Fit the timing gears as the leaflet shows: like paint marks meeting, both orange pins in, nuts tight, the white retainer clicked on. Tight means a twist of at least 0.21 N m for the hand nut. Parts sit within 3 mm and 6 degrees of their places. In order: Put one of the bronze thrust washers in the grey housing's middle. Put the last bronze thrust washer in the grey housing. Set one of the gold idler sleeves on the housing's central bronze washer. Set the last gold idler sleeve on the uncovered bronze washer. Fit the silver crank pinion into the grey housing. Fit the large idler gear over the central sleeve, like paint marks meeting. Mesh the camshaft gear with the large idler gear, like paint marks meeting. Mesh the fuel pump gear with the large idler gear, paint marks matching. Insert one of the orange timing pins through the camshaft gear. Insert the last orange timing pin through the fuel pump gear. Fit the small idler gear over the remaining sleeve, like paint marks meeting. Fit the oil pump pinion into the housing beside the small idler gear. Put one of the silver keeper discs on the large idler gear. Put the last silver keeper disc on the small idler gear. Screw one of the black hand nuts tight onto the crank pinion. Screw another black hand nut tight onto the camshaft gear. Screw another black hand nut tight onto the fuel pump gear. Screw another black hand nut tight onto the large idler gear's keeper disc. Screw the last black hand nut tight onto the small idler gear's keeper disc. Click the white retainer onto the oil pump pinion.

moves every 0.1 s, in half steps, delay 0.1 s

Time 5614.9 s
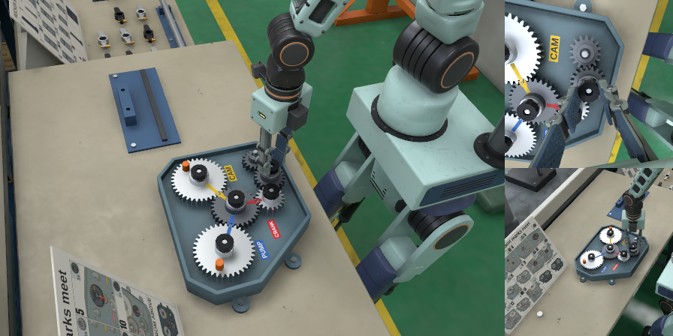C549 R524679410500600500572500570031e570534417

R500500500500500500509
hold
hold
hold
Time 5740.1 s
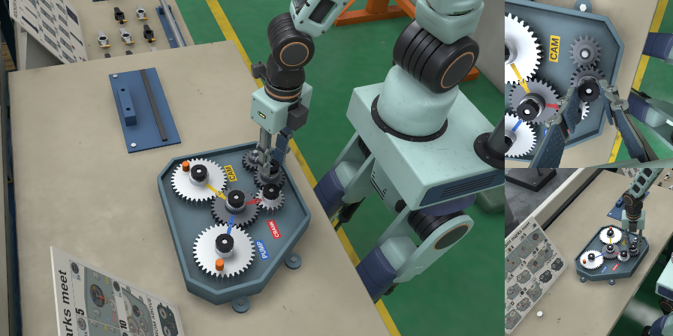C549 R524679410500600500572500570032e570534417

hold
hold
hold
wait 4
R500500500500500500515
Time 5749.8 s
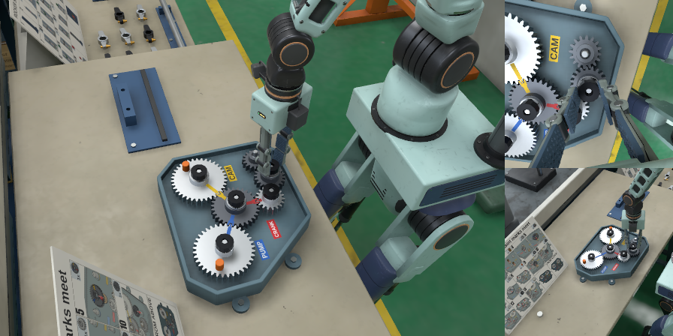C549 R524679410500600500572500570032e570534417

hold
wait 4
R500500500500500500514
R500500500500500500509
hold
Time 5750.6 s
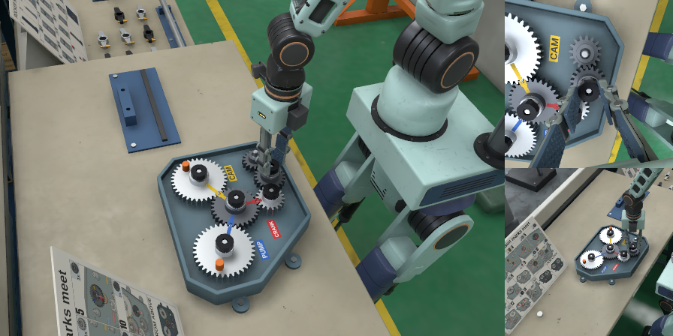C549 R524679410500600500572500570034e570534417

hold
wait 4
R500500500500500500478
hold
hold
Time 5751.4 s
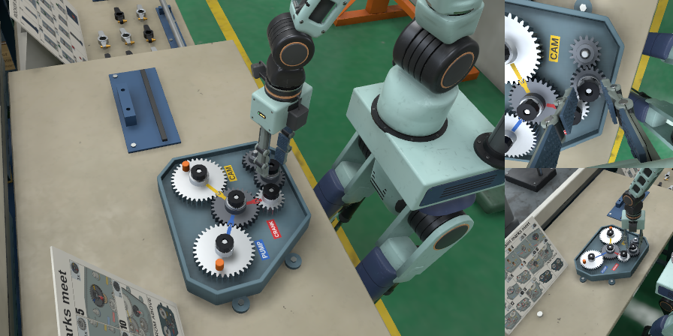C549 R524679410500600500572500570039e570534417

hold
hold
hold
hold
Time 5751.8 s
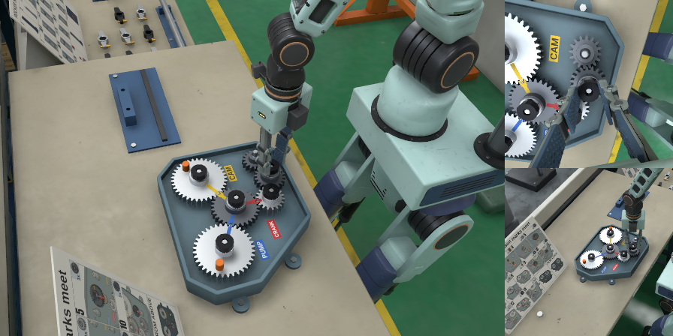C549 R524679410500600500572500570031e570534417

hold
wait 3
R500500500500500500515
R500500500500500500509
hold
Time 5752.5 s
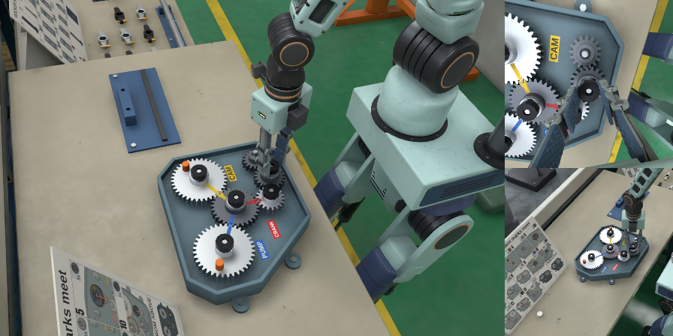C549 R524679410500600500572500570037e570534417

hold
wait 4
R500500500500500500478
hold
hold
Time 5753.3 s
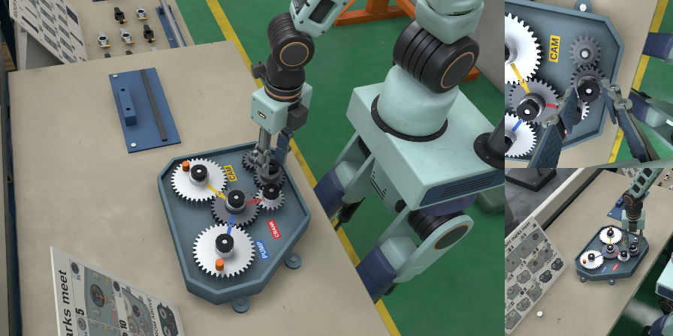C549 R524679410500600500572500570035e570534417

hold
hold
hold
hold
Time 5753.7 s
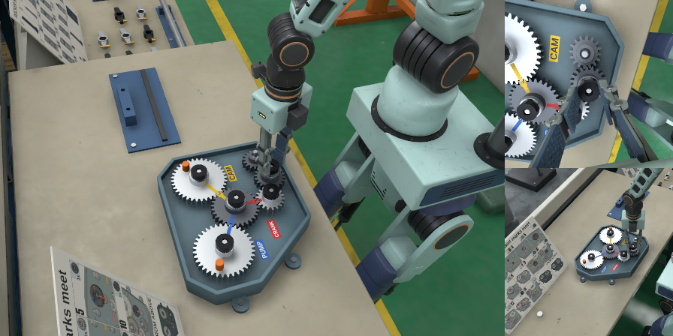C549 R524679410500600500572500570031e570534417

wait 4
R500500500500500500515
R500500500500500500509
hold
hold
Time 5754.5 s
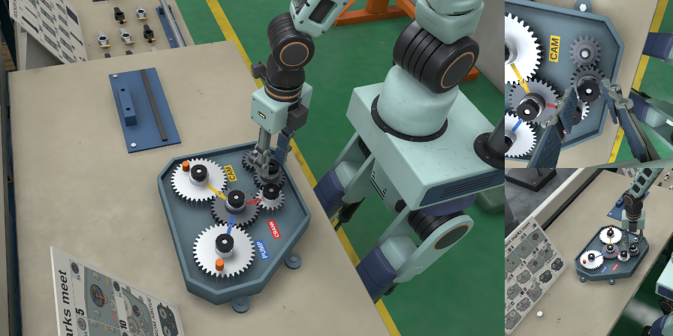C549 R524679410500600500572500570040e570534417

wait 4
R500500500500500500478
hold
hold
hold
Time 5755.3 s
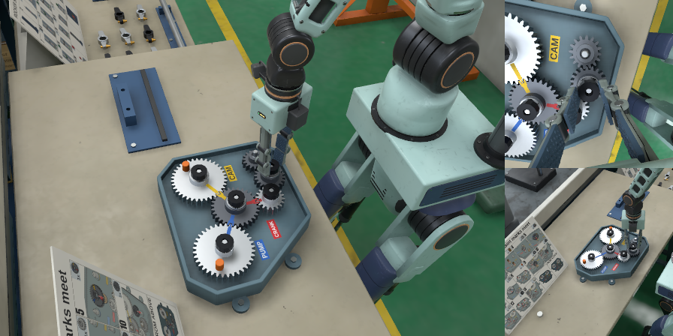C549 R524679410500600500572500570032e570534417

hold
hold
hold
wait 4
R500500500500500500514
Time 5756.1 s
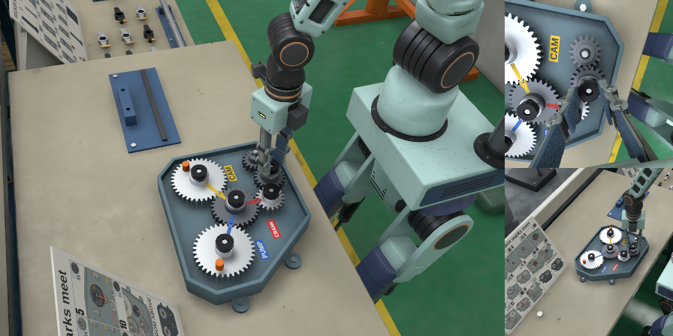C549 R524679410500600500572500570031e570534417

R500500500500500500509
hold
hold
hold
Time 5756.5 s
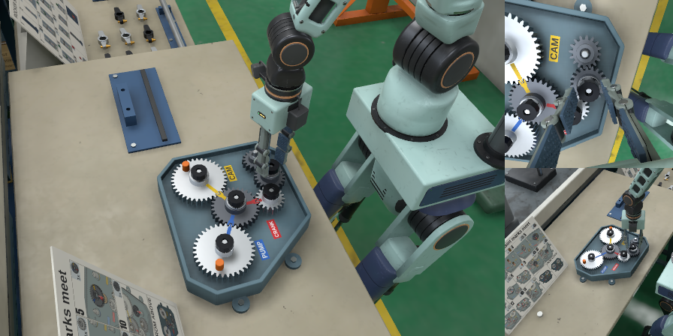C549 R524679410500600500572500570041e570534417

hold
hold
hold
R500500500500500500478
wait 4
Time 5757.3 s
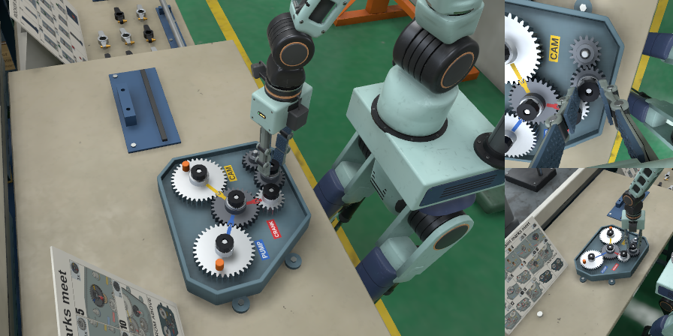C549 R524679410500600500572500570032e570534417

hold
hold
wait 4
R500500500500500500514
R500500500500500500509
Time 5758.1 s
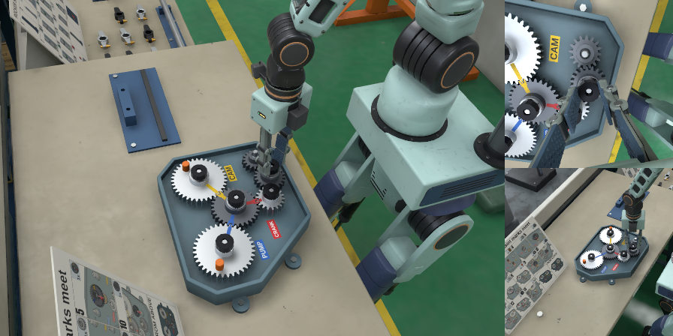C549 R524679410500600500572500570031e570534417

hold
hold
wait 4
R500500500500500500478
hold
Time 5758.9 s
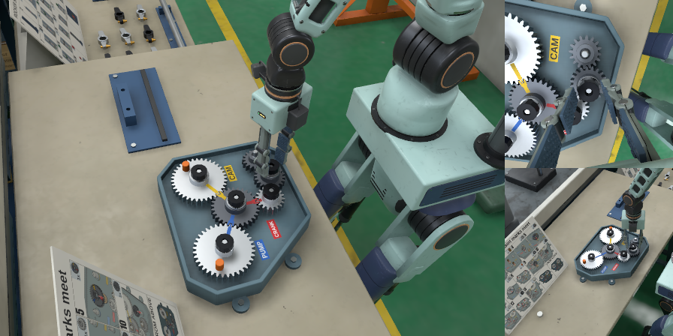C549 R524679410500600500572500570041e570534417

hold
hold
hold
hold
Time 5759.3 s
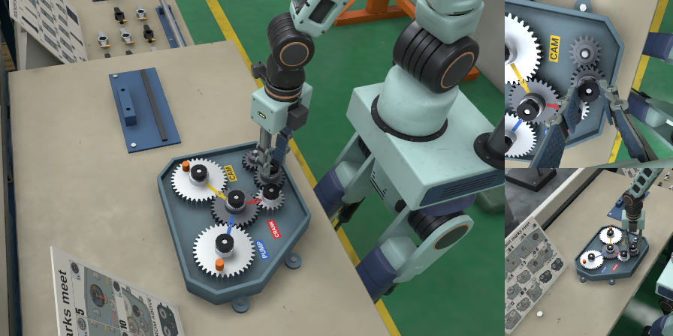C549 R524679410500600500572500570032e570534417

hold
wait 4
R500500500500500500515
R500500500500500500509
hold
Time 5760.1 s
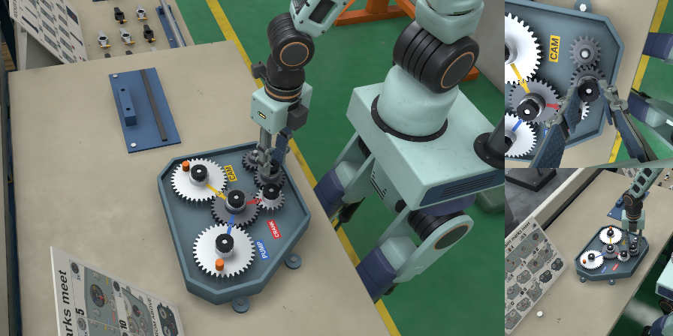C549 R524679410500600500572500570033e570534417

hold
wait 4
R500500500500500500478
hold
hold
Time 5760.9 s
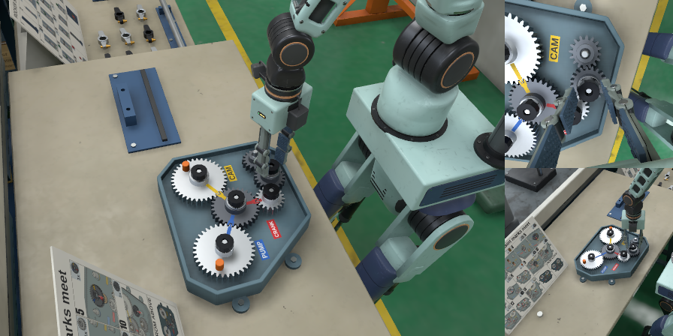C549 R524679410500600500572500570039e570534417

hold
hold
hold
hold
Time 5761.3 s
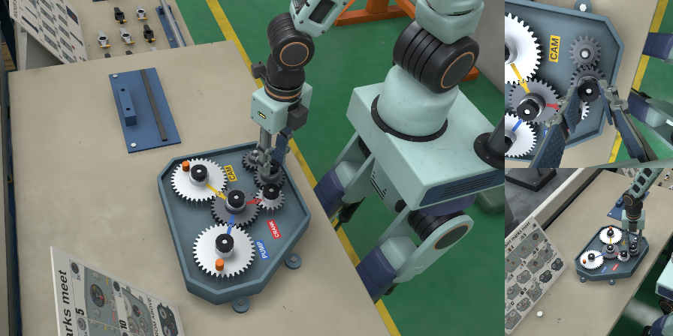C549 R524679410500600500572500570031e570534417

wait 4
R500500500500500500514
R500500500500500500509
hold
hold
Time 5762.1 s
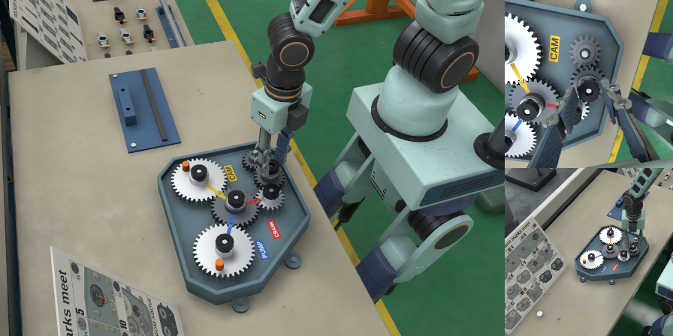C549 R524679410500600500572500570041e570534417

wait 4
R500500500500500500478
hold
hold
hold
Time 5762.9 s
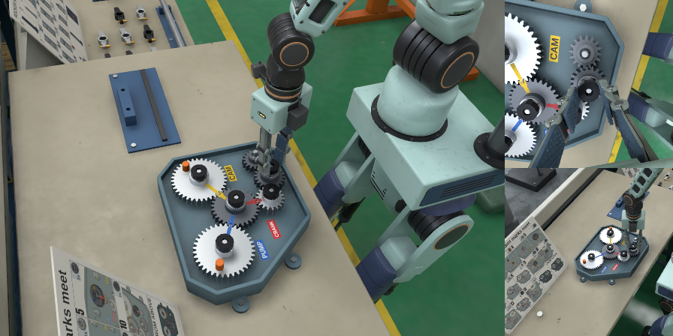C549 R524679410500600500572500570032e570534417

hold
hold
hold
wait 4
R500500500500500500515
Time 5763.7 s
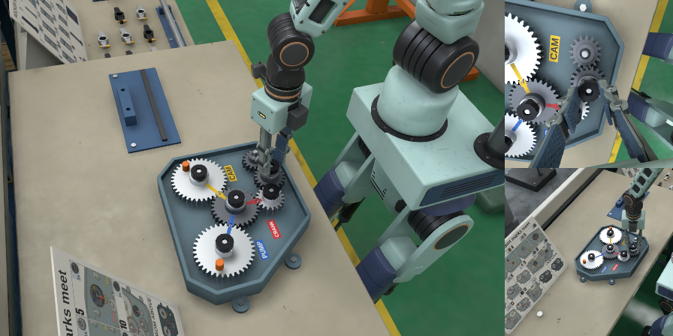C549 R524679410500600500572500570031e570534417

R500500500500500500509
hold
hold
hold
